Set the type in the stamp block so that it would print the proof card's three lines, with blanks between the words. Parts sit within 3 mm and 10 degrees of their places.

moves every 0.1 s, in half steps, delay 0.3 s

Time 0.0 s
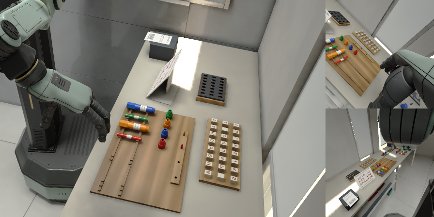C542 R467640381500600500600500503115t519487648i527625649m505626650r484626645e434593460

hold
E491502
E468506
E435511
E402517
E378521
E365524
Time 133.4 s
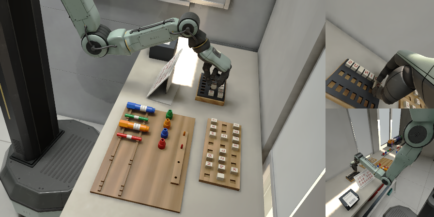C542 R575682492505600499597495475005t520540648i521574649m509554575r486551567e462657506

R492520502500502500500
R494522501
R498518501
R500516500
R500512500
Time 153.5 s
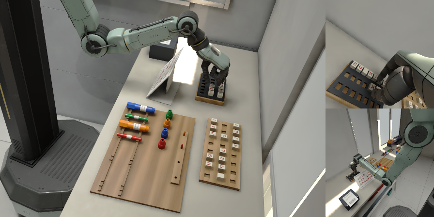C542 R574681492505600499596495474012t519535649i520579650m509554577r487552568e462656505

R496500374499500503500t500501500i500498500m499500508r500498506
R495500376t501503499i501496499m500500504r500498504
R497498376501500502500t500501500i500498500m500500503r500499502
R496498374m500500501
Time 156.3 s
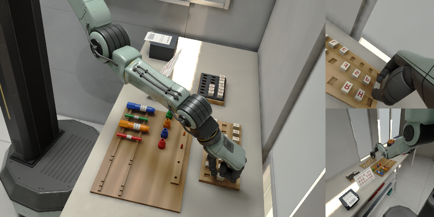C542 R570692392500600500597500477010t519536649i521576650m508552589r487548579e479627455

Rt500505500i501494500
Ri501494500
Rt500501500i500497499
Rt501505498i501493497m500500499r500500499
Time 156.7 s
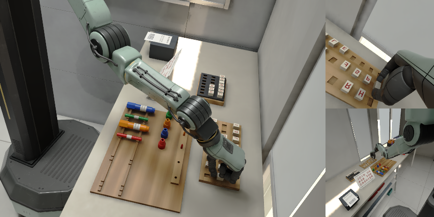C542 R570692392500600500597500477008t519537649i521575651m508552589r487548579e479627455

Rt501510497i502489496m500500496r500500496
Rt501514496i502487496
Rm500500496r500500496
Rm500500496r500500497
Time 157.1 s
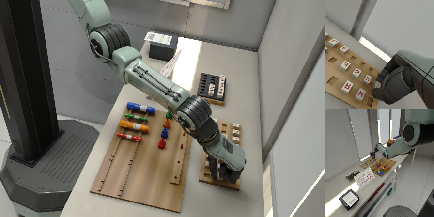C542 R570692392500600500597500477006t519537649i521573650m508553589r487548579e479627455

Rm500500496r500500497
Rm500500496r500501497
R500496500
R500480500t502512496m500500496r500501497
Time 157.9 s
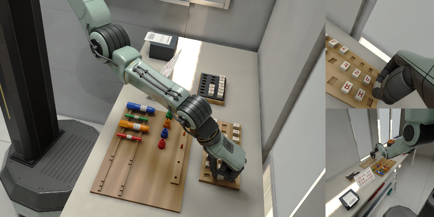C542 R570689392500600500597500477005t519539648i521572650m508553579r487550570e479627455

R504478580500500500500r500501499
R505490604
R507496618501500497500
R505500624
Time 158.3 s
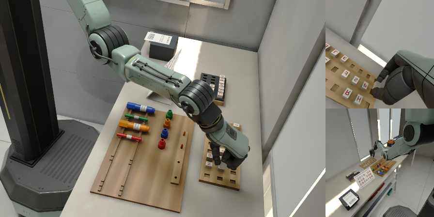C542 R571681397500600500597500477006t520538648i521572650m508554576r487551568e478631458

R505502624
R508502625500502500500
R507502623
R505502624502500499500
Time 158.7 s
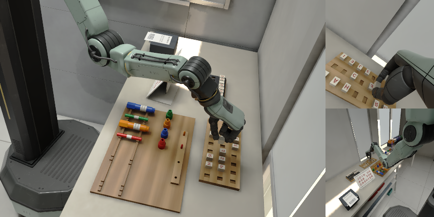C542 R572679421502600499597498476006t520538648i521572650m508554575r487551567e473643474

R505502624
R507502623502500499500
R507500623
R507500623499500498500
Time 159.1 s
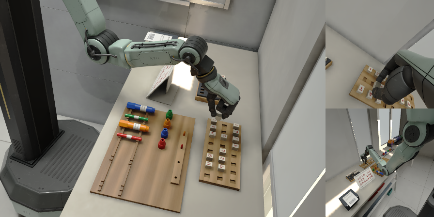C542 R573680452503600499597497475006t520539648i521572650m508554575r487551567e467652491

R506500621
R504502617502500499500
R506500610
R504508584502500499500
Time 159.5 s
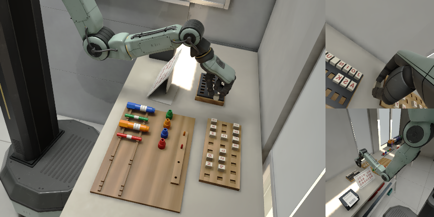C542 R575679476504600498597496475006t520539648i521572650m508554575r487551567e465655500

R502516552
R500514524
hold
hold
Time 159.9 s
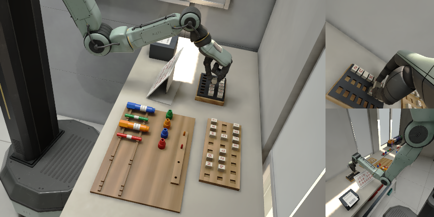C542 R576681500505600498597495474006t520539648i521572650m508554575r487551567e463656509

hold
hold
hold
R501498497
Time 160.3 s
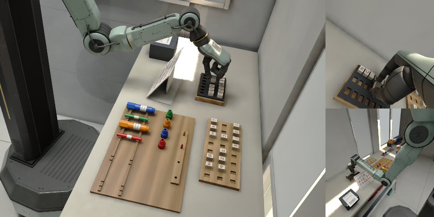C542 R576682502505600499597495475006t520539648i521572650m508554575r487551567e462656509

hold
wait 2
R498512501
R498522501
R500522500499500498500
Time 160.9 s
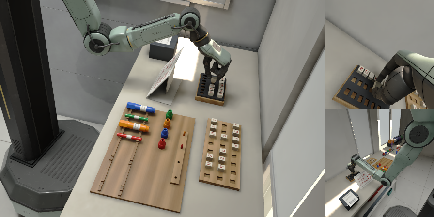C542 R576682502505600499597495475006t520539648i521572650m508554575r487551567e463656509

R502516499
R500516500
R498514501
hold
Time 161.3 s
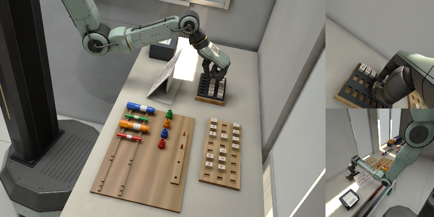C542 R576685502505600499597495475006t520539648i521572650m508554575r487551567e461657509

hold
hold
R500508500
R500512500
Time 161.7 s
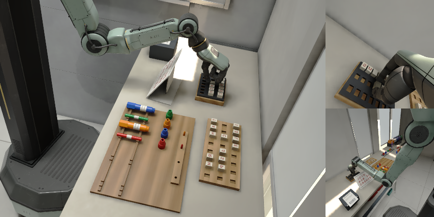C542 R576687502506600499597494475005t520539648i521572650m508554575r487551567e460657509

R499512498
R499510498t501509498i501491498
R500506500t500503499i500497499
R498504501t500499500i500501500
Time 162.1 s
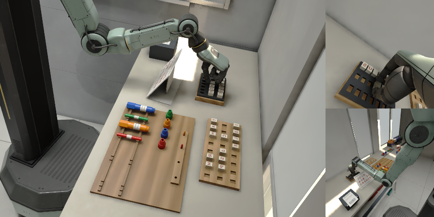C542 R576688502506600499597494475005t520539648i521572650m508554575r487551567e460657509

hold
R497502499i500501500
R496500500t500499500i500502500
R498496501t500497500i499503500
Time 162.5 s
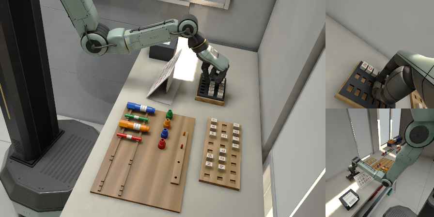C542 R576688502506600499597494475007t519537648i521573650m508554575r487551567e460657509

R499476498t500498500
R500456491i499502500
R497460455499500503500m500500502r500499502
R494474417500500504500i500501500m500499506r500499506
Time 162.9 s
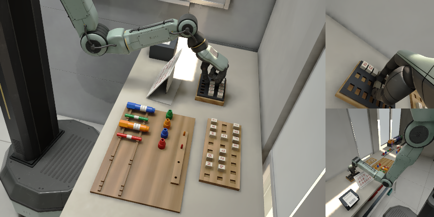C542 R575688502505600499597495475010t519536648i521576650m508554575r487551567e460658509

R494486390502498504500m500497507r500497508
R495494376502498504500t500501501i500498500m500499512r500498510
R493500373502498504500t500503500i500495499
R493502377t500501500i500498500
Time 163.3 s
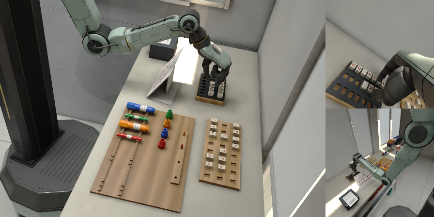C542 R575680493504600498597496475012t519535648i520578650m508553578r487550570e463656506

R494510388499500503500
R495520405499500503500
R497534446i500501500
R499542483
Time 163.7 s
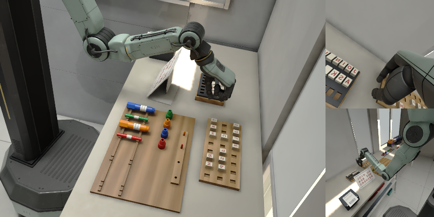C542 R573680465502600500597498476008t519537649i521575650m508552589r487548579e466653495

R500528500498500501500
R499510503
hold
hold
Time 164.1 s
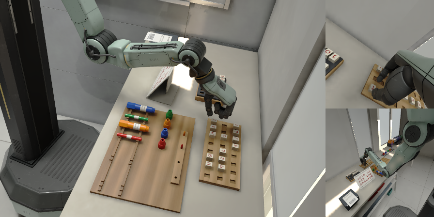C542 R572688452500600500597500476009t519536649i521576650m508552590r487548580e467652490

R500506500
R501514502
R501516502
R500516500t500501500i500498500
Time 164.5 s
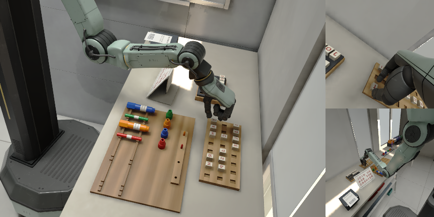C542 R572688452500600500597500476009t519536649i521576650m508552590r487548580e467652490

R500510500t500505500i500494500
R500504500
Rt500501500i500498500
Rt501504499i501494498m500500499r500500499
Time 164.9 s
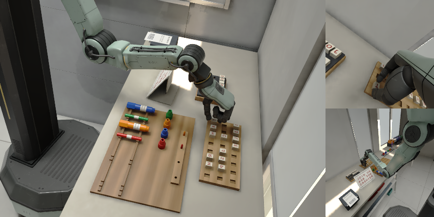C542 R572691452500600500597500476009t519536649i521576650m508552590r487548580e466653490

Rt501509497i502489496m500500496r500500496
Rt501513496i502487495
Ri502488496m500500496r500500496
R500496500t501514496i502488496m500500496r500500497
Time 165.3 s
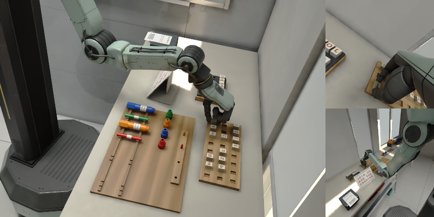C542 R572692452500600500597500476006t519538649i521573651m508552589r487548580e466653490

R500482500m500500496r500500497
R500466500m500500496r500501497
R500456504500498500500
R500454513500492500500m500500496r500501497
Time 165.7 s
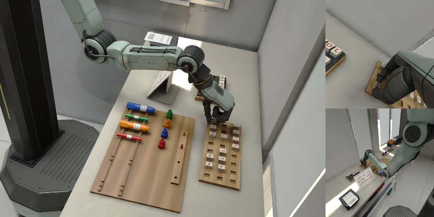C542 R572692452500600500597500476005t519538648i521572650m508553584r487549574e466653490

R499464540502472499500
R498476567502452499500m500500497r500501497
R498488585500442500500t502513496m500501497
R497496592501436502500
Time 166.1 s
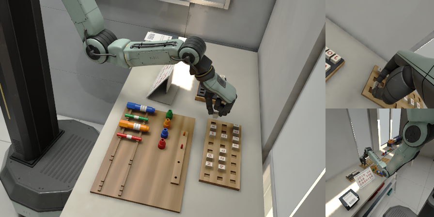C542 R572683453500600500598500479005t519538648i521572650m508553580r487550571e467652490

R498502594501434502500r500501499
R499502596503434501500
R499502596503434501500
R498500594502434499500
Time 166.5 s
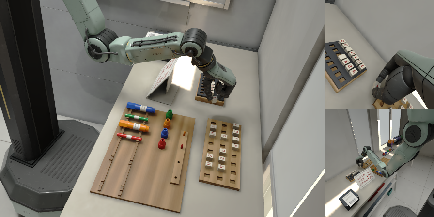C542 R572679471501600500598500520005t520539648i521572650m508554576r487551568e469652491

R498500594502436499500
R499500596503436501500
R499502596503434501500
R499500596503434501500
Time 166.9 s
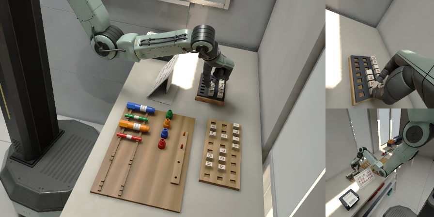C542 R571680491501600500576500565005t520539648i521572650m508554576r487551568e474649494

R497500597503434501500
R497500597503434501500
R498500594500434500500
R500500593500436500500
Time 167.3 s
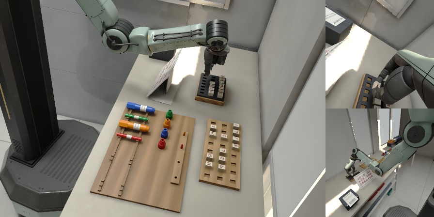C542 R571680512500600501536499593005t520539648i521572650m508554576r487551568e483644498

R499506591503438501500
R498514585503442501500
R498534556500462500500
R498548528500482500500
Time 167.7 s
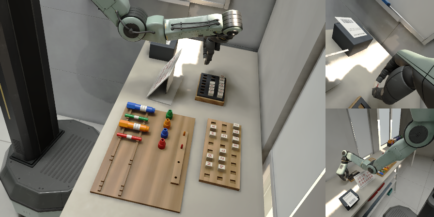C542 R571680533500600501487499599005t520539648i521572650m508554576r487551568e495635507

R499550507
R502538499
R499528498
R500518500
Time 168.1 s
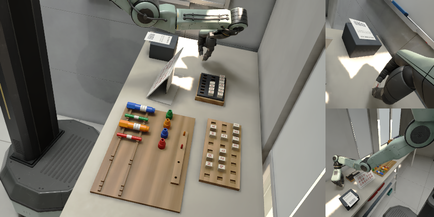C542 R570687546499600501457499590005t520539648i521572650m508554576r487551568e503626515

hold
hold
hold
Rt501506498i501494498
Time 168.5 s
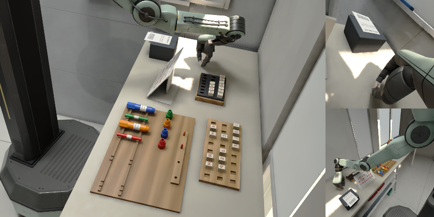C542 R570693547499600501457498590005t520539648i521572650m508554576r487551568e504624515

R500500500t500499500i500499500
Ri500501500
hold
R500498500t500499500i500501500
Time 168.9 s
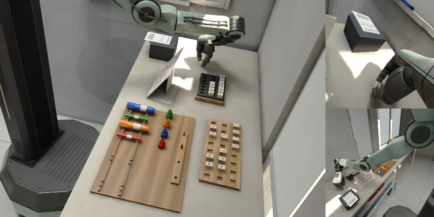C542 R570693547499600501457498590006t520538648i521573650m508554576r487551568e504625515

R500496500i500501500
R500490500t500495500i499504500
R500482500t500496500
R500472500i499503500m500499503r500499503
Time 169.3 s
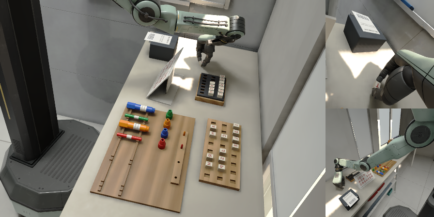C542 R570693546499600501457498590009t520537648i521575650m508554576r487551568e504625515

R500468500i500502500m500499505r500498507
R500476500500510500500m500499510r500497508
R500486500500526500500r500498508
R500494500500544500500m500500504
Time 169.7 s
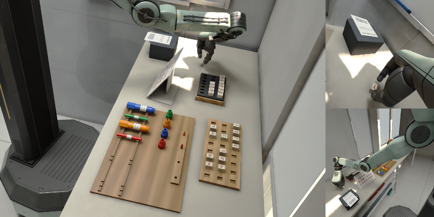C542 R570687546499600501458498591014t519533648i520579650m508553578r487550571e503626515

R497498499500560500500m499500503r500500503
R497500499500572500500
R498500501500576500500m500500503
R499500503500578500500m500500503r500500501
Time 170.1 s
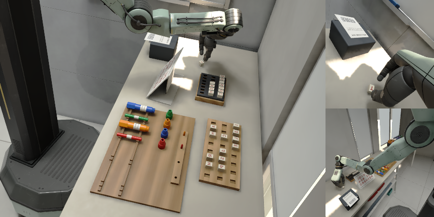C542 R570686546500600501488499599014t519533648i521580650m508552586r487548579e494636513

R499500503500580500500
R500500500500578500500t500502500i500498500
R500502500499574498500t500503500i500496499m500500499r500500499
R498502501497572499500t500500501i500499500m500501500r500501500
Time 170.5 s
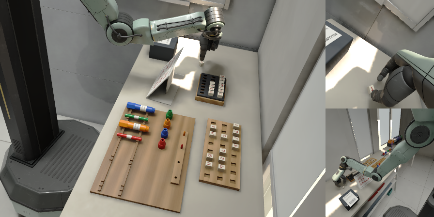C542 R570685547500600501546499589014t519533648i521580650m508552589r487548580e477649513

R499502503498570501500t500501500i500498500r500501500
R501500502500568500500t500500501i500501500r500500501
R500502500497568499500t500501500
R500502500497568499500
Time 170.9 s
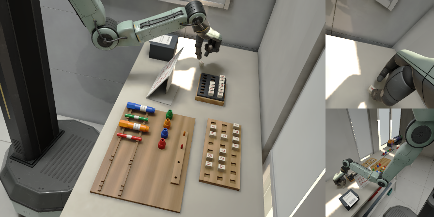C542 R570685547500600501583500556012t519534649i521578650m508552589r487549579e468654515

R499502503498566501500
R501500502498566501500
R501500502498568501500
R501502502498570501500
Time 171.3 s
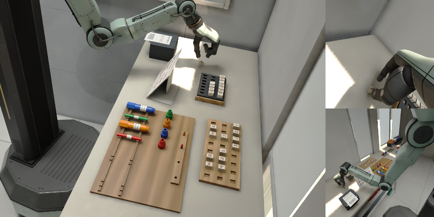C542 R570685547500600501600500508012t520535649i521578650m508553590r487548580e461656519

R501502502498574501500
R501502502498576501500
R498504501498574501500
R498506501499570503500
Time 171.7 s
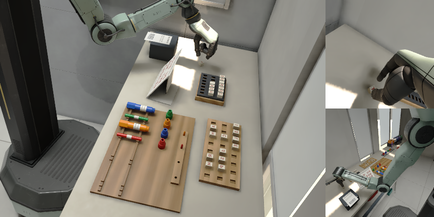C542 R570685547501600501590500456012t520535649i521578650m508553590r487548580e463655525

R500510500499554503500
R500518500499534503500
R498518501499518503500
hold
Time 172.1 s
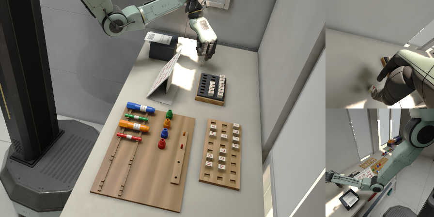C542 R570686547501600501555500416012t520535649i521578650m508553590r487548580e472649533

hold
hold
hold
R499502498
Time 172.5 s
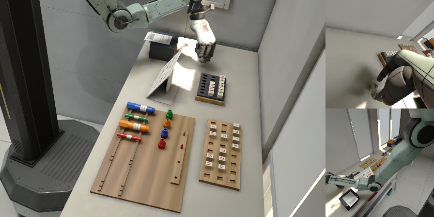C542 R570689547500600500544500410012t520535649i521578650m508553590r487548580e476646536

R499510498
R500516500
R500516500
R500514500t500502500
R500510500t500506500i500497501
hold
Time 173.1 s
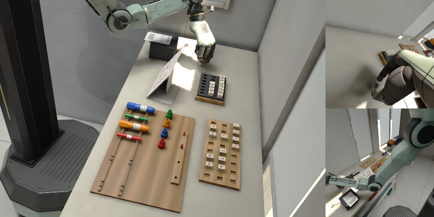C542 R570691547500600500544500410012t520535649i521578650m508553590r487548580e475646536

Rt500505500i500495500
Rt500501499i500497499
Rt500505498i501493498m500499499r500500499
Rt501510497i502489497m500499496r500500496
